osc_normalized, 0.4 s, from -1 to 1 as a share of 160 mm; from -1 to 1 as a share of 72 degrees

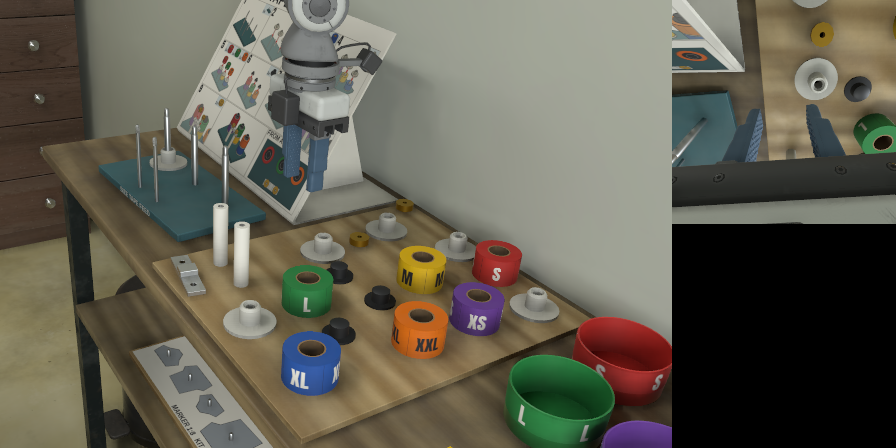R 527 -206 925, -1 1 -100, 8 -100 -1, 42. Camera 41 -984 1319, 51 73 -45, 84 -54 7

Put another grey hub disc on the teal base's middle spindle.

[0.051, -0.243, -0.211, 0.000, 0.000, 0.000, 0.23]
